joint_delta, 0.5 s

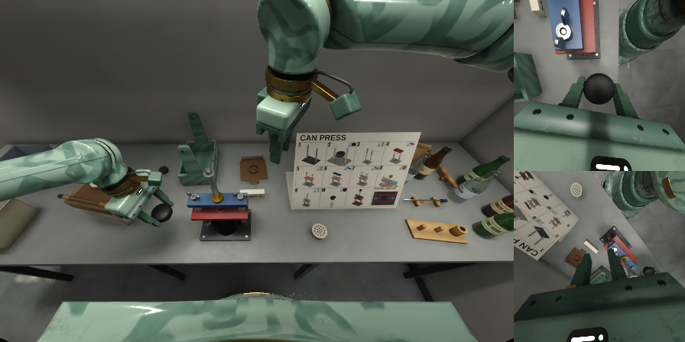R joints 112 22 -89 110 -108 111 -8, 372 -45 1178, 0 0 -100, -86 50 0, 30. L joints 74 73 -87 127 111 -83 -28, 332 260 979, -6 -26 -96, -97 25 0, 50. Torso joints 397. Base. Head 0 52. Camera 122 1 1428, 62 0 -78, 0 -100 0

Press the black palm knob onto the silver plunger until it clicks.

R537759449621494523346500 L712458545524764310684490 T502 B500500500
